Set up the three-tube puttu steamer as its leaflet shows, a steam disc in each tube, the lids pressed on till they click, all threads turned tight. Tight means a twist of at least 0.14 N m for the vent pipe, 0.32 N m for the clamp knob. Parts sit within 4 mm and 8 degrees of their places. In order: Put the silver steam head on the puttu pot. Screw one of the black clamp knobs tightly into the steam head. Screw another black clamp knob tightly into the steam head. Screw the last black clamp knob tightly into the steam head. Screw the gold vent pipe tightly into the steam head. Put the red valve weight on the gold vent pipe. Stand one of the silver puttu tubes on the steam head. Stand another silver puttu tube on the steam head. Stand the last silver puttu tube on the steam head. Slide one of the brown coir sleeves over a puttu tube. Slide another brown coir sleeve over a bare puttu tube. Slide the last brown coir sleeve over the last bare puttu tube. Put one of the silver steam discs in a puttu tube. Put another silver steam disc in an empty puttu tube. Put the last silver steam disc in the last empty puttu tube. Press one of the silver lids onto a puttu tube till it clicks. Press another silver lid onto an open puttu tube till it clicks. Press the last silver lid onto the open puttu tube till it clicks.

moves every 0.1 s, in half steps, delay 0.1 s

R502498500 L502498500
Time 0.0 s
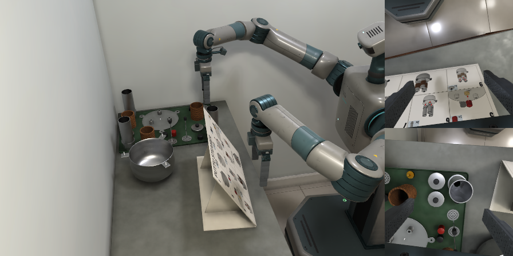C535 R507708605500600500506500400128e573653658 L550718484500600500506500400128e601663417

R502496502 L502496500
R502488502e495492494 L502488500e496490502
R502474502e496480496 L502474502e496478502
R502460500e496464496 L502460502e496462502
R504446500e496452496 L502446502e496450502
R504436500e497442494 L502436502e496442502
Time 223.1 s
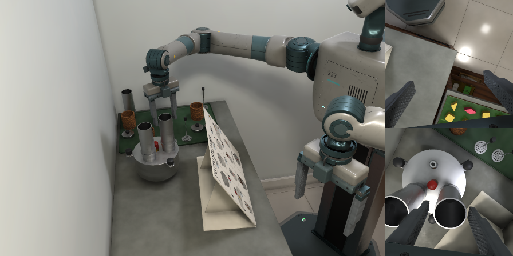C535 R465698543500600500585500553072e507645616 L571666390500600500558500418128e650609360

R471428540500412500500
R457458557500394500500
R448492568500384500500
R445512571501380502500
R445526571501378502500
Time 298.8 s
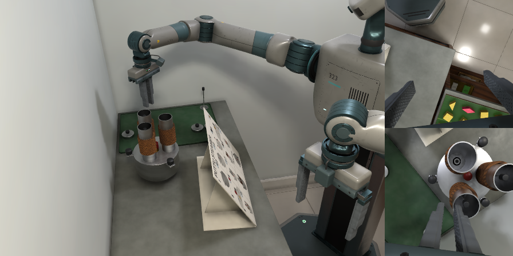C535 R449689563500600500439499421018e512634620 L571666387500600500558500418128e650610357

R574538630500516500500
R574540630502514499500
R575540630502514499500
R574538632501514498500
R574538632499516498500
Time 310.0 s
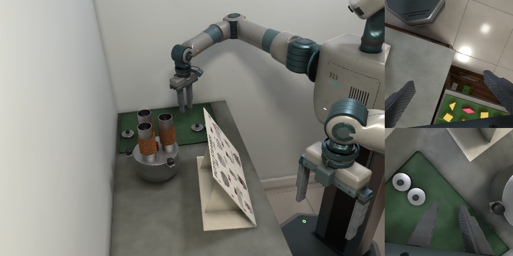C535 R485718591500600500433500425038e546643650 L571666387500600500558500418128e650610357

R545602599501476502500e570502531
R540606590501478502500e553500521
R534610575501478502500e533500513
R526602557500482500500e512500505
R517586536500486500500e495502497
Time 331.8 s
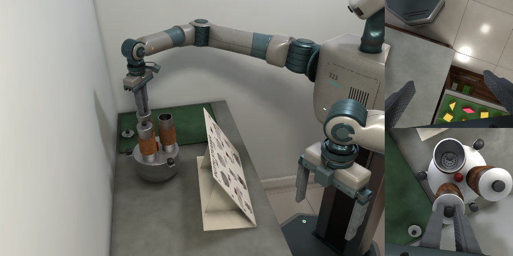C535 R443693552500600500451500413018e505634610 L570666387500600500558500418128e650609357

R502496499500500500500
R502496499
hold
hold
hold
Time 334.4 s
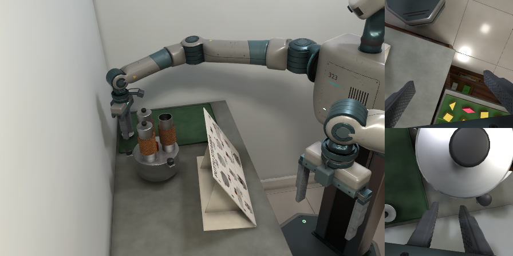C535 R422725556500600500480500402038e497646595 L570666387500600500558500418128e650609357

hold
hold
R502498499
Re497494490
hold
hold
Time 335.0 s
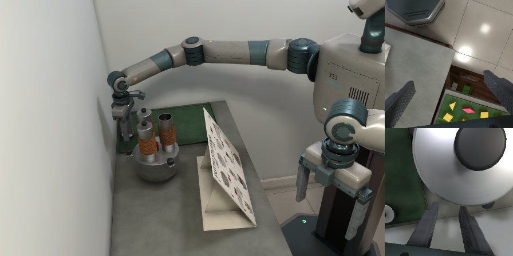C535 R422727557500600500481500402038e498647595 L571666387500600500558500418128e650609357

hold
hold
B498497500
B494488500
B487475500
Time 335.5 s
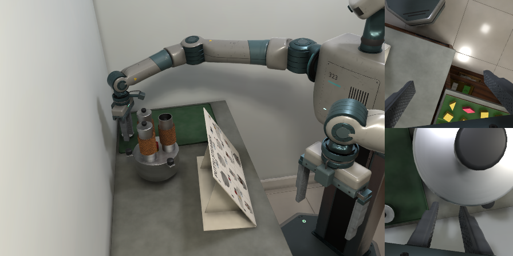C535 R422727557500600500481500402038e497646595 L571667388500600500558500418128e650609358

B481463500
B475453500
B472446500
B470443500
B471444500
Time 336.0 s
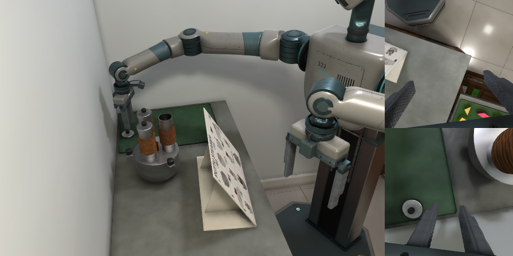C535 R418727582500600500481500402038e495646617 L567666413500600500558500418128e647609379

B474449500
B478456500
B483467500
B489479500
hold
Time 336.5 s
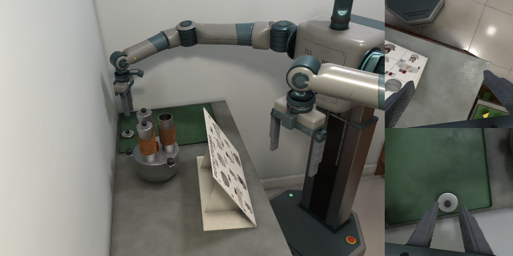C535 R414727607500600500481500402038e491646644 L563666439500600500558499418128e643609406

hold
hold
hold
hold
hold
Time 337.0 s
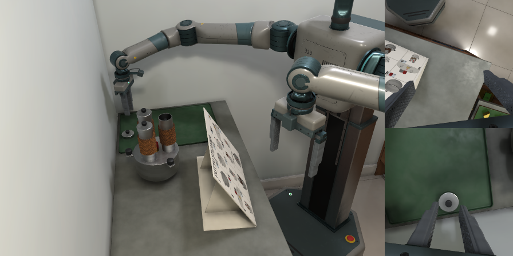C535 R415727607500600500481500402038e490646646 L564667438500600500558500418128e643609409

hold
hold
hold
R498514499
R492536500
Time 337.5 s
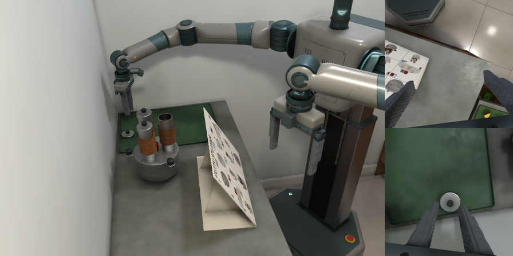C535 R414727608500600500481500402038e490646646 L564666439500600500558500418128e643609409

R483568499
R476592497 L502498501
R473606494
R475608493
R482596495
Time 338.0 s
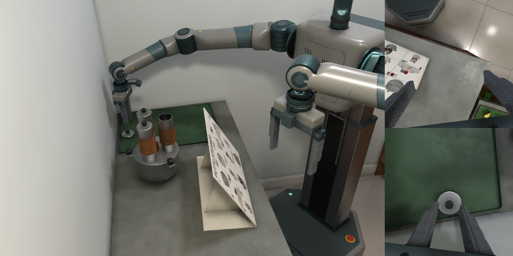C535 R410742607500600500481500402038e488653638 L563666439500600500558500418128e643609409

R489580497
R496560499
R501542502
R502524499
hold
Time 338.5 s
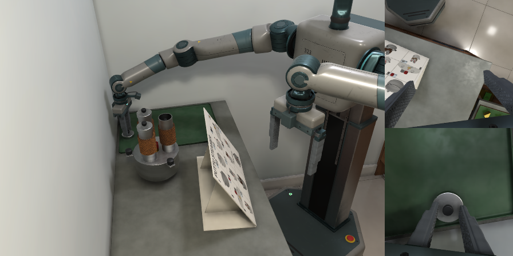C535 R408757607500600500481500402038e487663627 L564666439500600500558500418128e643609409

hold
hold
R504496501500500500462
hold
hold
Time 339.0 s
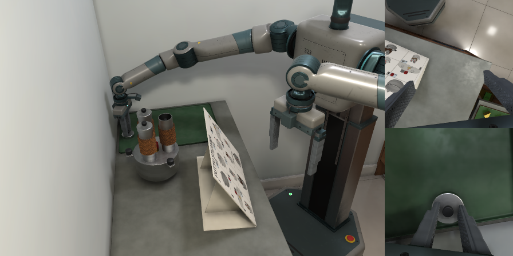C535 R408758607500600500481500402019e487664626 L564666439500600500558500418128e643609409

hold
R504492499
R504474499
R506448498
R510412499
R518384497499500498500
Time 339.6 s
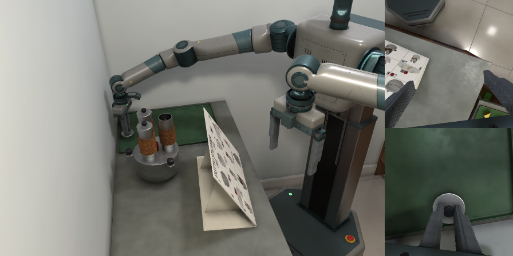C535 R408755607500600500481500402018e487663628 L563666439500600500558500418128e643609409

R531366491499500496500
R543362483498500494500
R559368475498500494500
R574376469498500494500
R589388464498500494500e518446559
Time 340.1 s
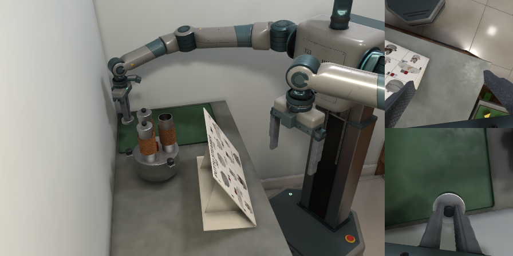C535 R413732605501600500481500402018e489649641 L564666439500600500558500418128e643609409

R600398459498500492500
R609408452
R613416444500500492500
R610418435
R605418428500500492500
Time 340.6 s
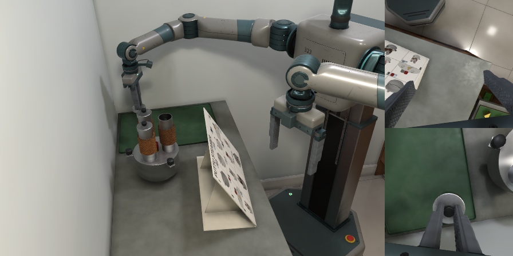C535 R431712596504600499481499402018e493640653 L564666439500600500558500418128e643609409

R596418418
R588418410498500492500e485468465
R576418401
R565418392498500492500
R555420387
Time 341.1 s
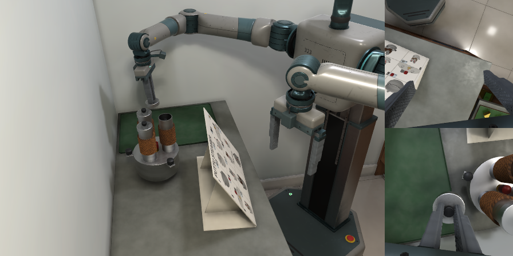C535 R449696581507600498481500402018e493635652 L564666439500600500558500418128e643609409

R547422381500500494500
R542428376500500494500
R539440375
R534474385499500496500e478482400
R530508401497500497500e483496417
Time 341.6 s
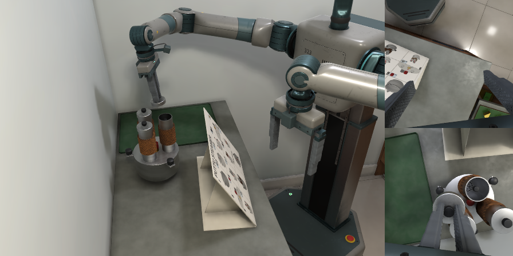C535 R458682558512599498481501402018e487628635 L564666439500600500558500418128e643609409

R520534435
R512542465498500499500
R505530488
R503516497
hold
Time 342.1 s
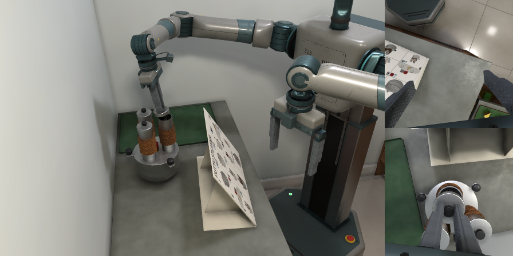C535 R462686544513599497481500402018e485629625 L564666439500600500558500418128e643609409

hold
hold
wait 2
R503498503
R501498504
hold
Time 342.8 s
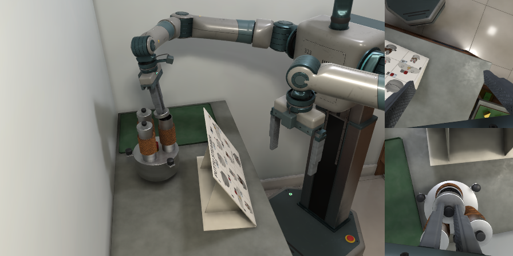C535 R462687544513599497481500402018e485629625 L564666439500600500558500418128e643609409

hold
R502498501
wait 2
R502496499502500506500
R500494500501500510500
R500492500501500510500
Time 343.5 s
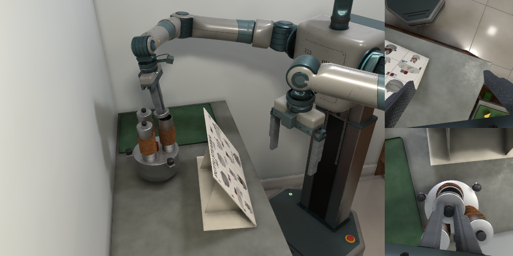C535 R461687544512599498481500402018e485629625 L564666439500600500558500418128e643609409

hold
hold
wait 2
R506500500
R510502499
R512504498
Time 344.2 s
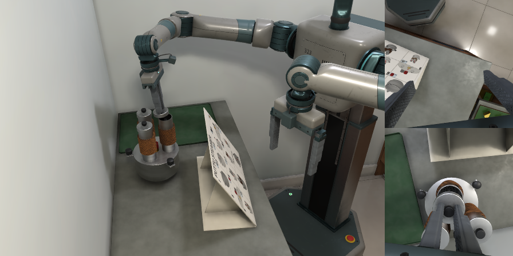C535 R461687544509600498481500402018e485629625 L564666439500600500558500418128e643609409

R514506498
R514506498
R513508500
R510506499
R511504501
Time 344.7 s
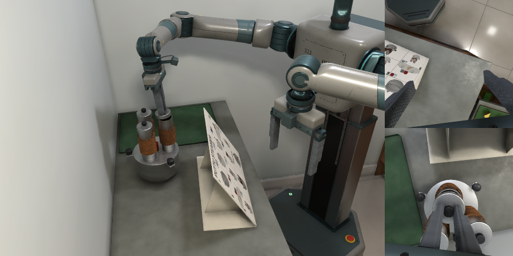C535 R463688544508600498481500402018e485629626 L564666439500600500558500418128e643609409

R512502498
R512502498501500502500
R510502499
R506504500502500506500
R504504501503500510500
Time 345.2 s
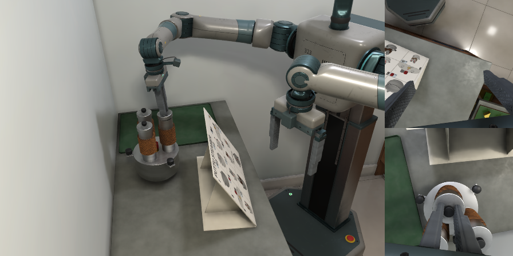C535 R465689543508600498481500402018e485630626 L564666439500600500558500418128e643609409

R502506501502500514500
R502506501503500516500
R502508501503500516500
R502508501502500514500
R501512502502500512500
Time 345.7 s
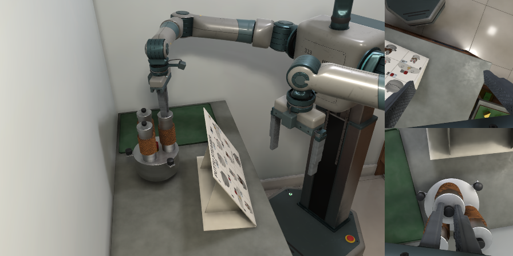C535 R465690543500600500481500402018e485629626 L564666439500600500558500418128e643609409

R501516502
R501520502
R501524502
R501528502
R499534502
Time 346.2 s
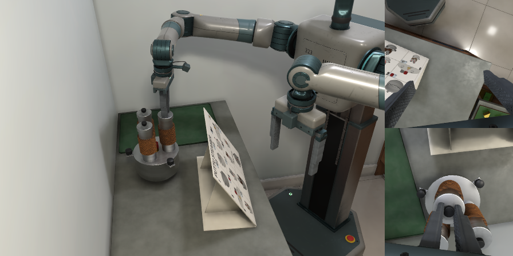C535 R466690543494600502480500402018e485629626 L564666439500600500558500418128e643609409

R499538502
R499500502499500498500
hold
hold
hold
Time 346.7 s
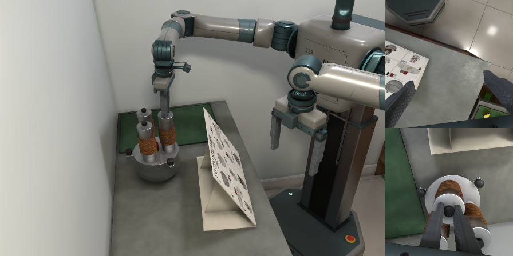C535 R466691543493600502481501402018e485629625 L564667438500600500558500418128e643609409

hold
hold
R503496503498500499500
R501490502
R501480502498500494500
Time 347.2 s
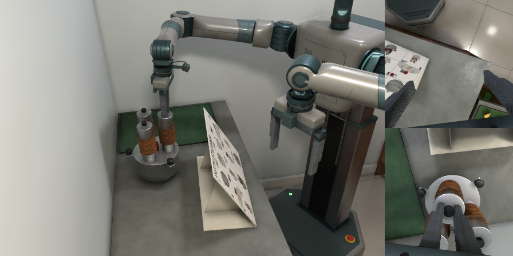C535 R465690543494600502481500402018e485629626 L564666439500600500558500418128e643609409

R499474502497500490500
R495474504494500481500
R487482506492500475500
R481490508493500477500
R475496508
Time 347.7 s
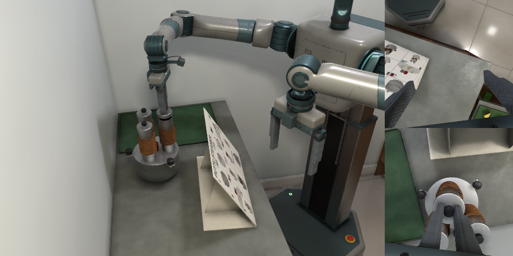C535 R464687544503600499480499402018e485629626 L564666439500600500558500418128e643609409

R481498506
hold
hold
hold
hold
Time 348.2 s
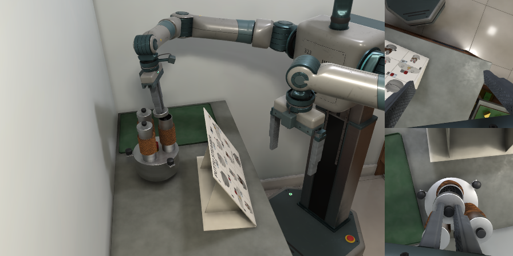C535 R461687545509600497480499402018e485630626 L564666439500600500558500418128e643609409

hold
R502498501
hold
R506500500
R510502499502500499500
R514506498
R515506495
